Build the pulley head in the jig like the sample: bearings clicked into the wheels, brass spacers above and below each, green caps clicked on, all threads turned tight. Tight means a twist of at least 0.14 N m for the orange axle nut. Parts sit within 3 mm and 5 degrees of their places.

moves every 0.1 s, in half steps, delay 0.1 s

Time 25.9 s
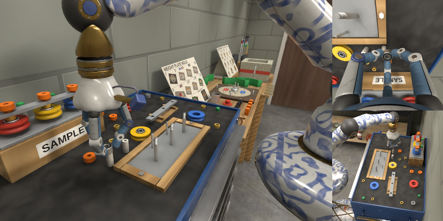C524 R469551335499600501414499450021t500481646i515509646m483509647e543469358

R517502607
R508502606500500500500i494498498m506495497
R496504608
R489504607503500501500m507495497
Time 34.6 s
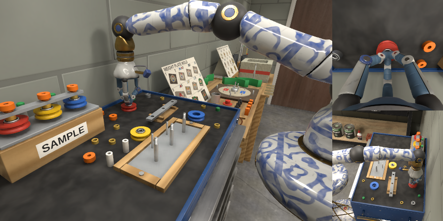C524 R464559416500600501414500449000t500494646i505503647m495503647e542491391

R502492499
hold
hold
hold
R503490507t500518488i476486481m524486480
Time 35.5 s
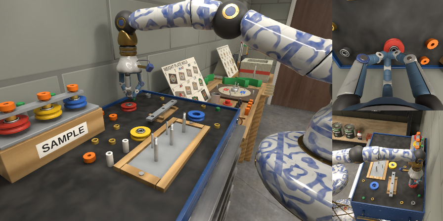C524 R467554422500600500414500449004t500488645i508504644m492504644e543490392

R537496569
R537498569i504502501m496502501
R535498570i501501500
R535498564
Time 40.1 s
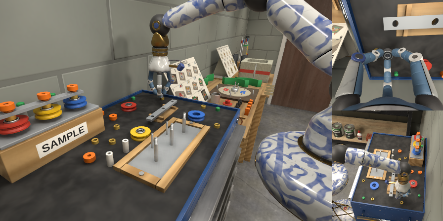C524 R495556432500600502414500450020t500481647i517509646m486508646e566472401

R564486427
R564486427
R562486427
R562488427t500505497m506497497
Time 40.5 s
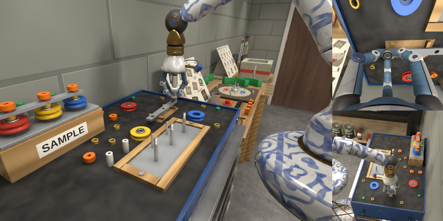C524 R509553417499600502414500450020t500481647i517509646m486508646e577458392

R561488428
R555492437
R544498447
R528504466
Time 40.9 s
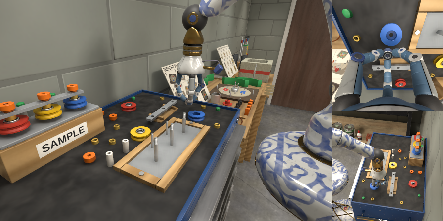C524 R521552403499600501414500450020t500481646i517509646m486508646e586448380

R516506479t500504499i495497498m505497498
R505506492i495498498m504498499
R501506497i496498498
hold
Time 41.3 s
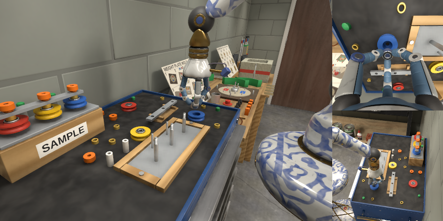C524 R524553399500600501414500450021t500481646i517510646m485508647e589446376

R500500500m505497498
hold
hold
R504506499505500507500
R506514498508500514500
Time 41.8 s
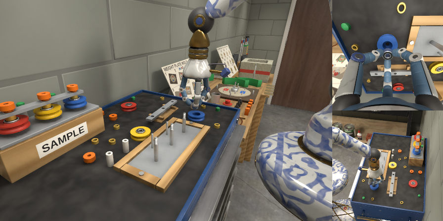C524 R524553399500600501414500450021t500481646i517510646m485508647e588446376

R511516494511500519500
R514516492512500521500i495497497m505497497
R512514493511500519500t500504498i494496497m506496497
R509510495508500516500t500505498m507496497
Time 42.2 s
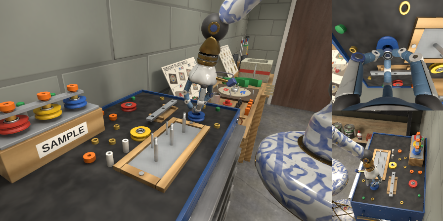C524 R526557398486599509414492449021t500481646i517510646m485508647e592444370

R507508497504500511500t500503498i496497498m504498498
R507504495502500506500
R505502496499500498500i496498499
R504500499497500493500
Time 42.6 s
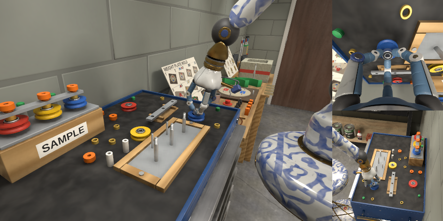C524 R527558397479597512415488449021t500481646i517509646m485508647e595442366

R502500499494500489500
R500502500493500488500
R498502501492500486500
R498502501489500483500
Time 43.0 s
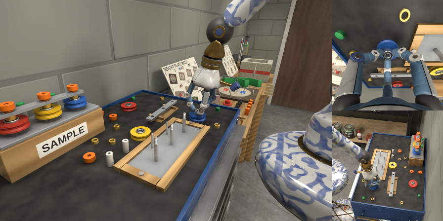C524 R527559397487599508414493449021t500481646i517510647m486508647e593443369

R499502503489500481500
R497504503489500483500
R496504501494500489500
R500500500
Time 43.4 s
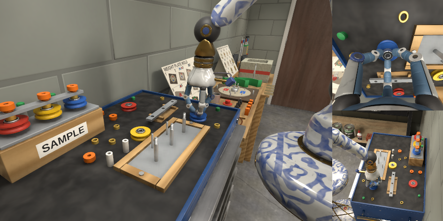C524 R527560397499600501414500450021t500481646i517510646m486509647e589446376

hold
hold
R498500501500498500500t500503499
R500500500500496500500t500501499i498499499m501499499
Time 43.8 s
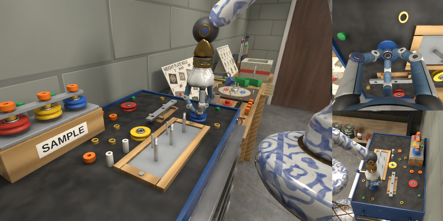C524 R527559397500600500414500450021t500481646i517510647m486509647e588447377

R500500500500496500500t500499500i501500500m499500500
Rt500499500i501501500m499501500
Rt500498500i502501500m499501500
Rt500498500i502501500m498501500
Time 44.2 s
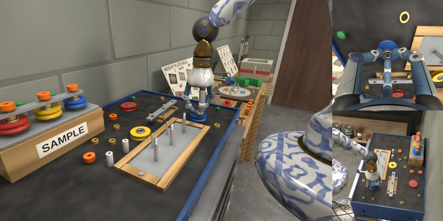C524 R527559397500600500415500448024t500480646i518510647m484509647e588447377

R499496498t500497500i503502500m496502500
R501494497m495503500
R502490499500502500500t500498501
R504486499500504500500
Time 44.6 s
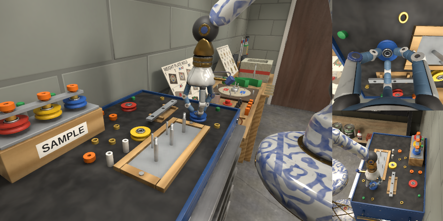C524 R527559397500600500415500448031t500477646i521512647m480511647e588446376

R502486499500504500500
R502492499
hold
hold
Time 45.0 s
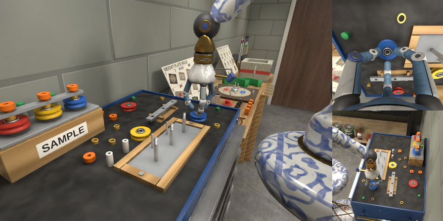C524 R527557397500600500414500450033t500476647i521512647m479512647e589446375

Rt500505500i496498500m505497500
hold
Rt500505500i496497500
R500498500t500505500i495497500m505497500
Rt500505500m505497500
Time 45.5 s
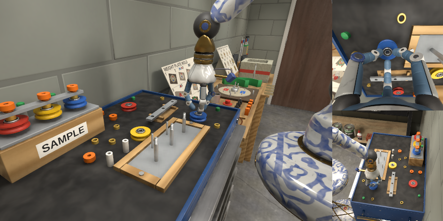C524 R528557397500600500414500450024t500480647i518510647m483510647e589446375

Rt500505500i495498500m505497500
Rt500505500i495497500m505497500
Rt500505500i495497500m505497500
Rt500505500i495497500m505497500
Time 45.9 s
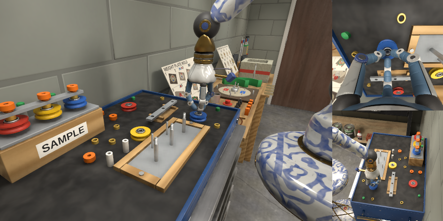C524 R528556397500600500414500450012t500486647i513508647m488507647e590446375

Rt500505500i495497500m505497500
Rt500505500i495497500m505497500
Rt500505500i495497500
R500504500t500507497i492495495m509495495
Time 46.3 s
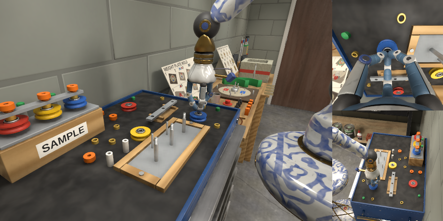C524 R527556397500600500414500450001t500492647i508504647m493504648e590446375

R502510499t500506497i493496496m508495496
R502514499m507496496e496504517
R500518500m507496496e494506519
R500518500
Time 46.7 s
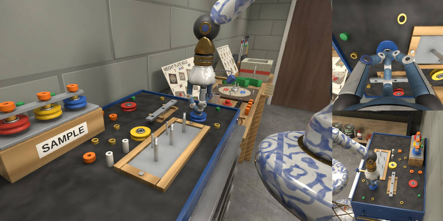C524 R528558397500600500414500450000t500493647i507504647m494504648e589446376

R500524500t500509496i489494494m511493494
R500530500499500498500t500517491i479489486m520488486
R500532500t500524485i472484477m528483477
Rt500523485
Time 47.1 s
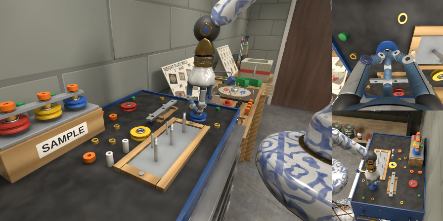C524 R528559397499600501413500450000t500494647i506503647m495504647e589446377

R501532497
R501526497t500522486
R501518497
R501506497
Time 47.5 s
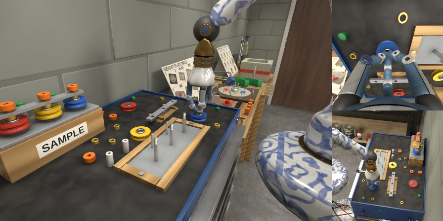C524 R527559397500600501413500450000t500495646i506503646m495504647e589446377

R501496497
R501490497
hold
hold
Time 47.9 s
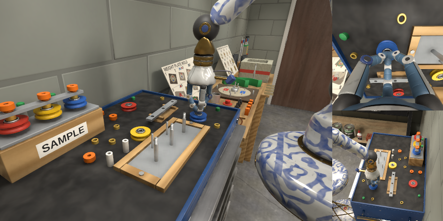C524 R528558397500600500414500450000t500494646i506503646m495503647e589446376

hold
R504490509500504500500t500521486i474485479m527484478
R508482521500510500500t500513491i482490486m518489485
R514482537500520500500t500496497i500500496m500499495
R520488552500528500500t500484500i513507500m487507499
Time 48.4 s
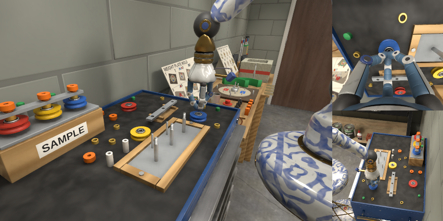C524 R528556398500600500412500453000t500494646i506503646m495504647e590445376

R524494559500532500500t500484501i514509501m485509501
R524498559500532500500m488507502
R522500558500532500500i506504501
R521500556500530500500
